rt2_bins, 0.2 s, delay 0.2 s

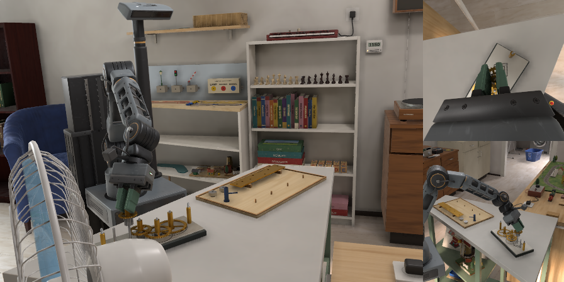R 574 -201 125, 40 -49 -78, -78 -63 0, 13. Base. Camera 1493 -548 512, -81 53 -24, 56 83 -5

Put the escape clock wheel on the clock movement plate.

0 128 128 113 128 128 128 255 128 128 128
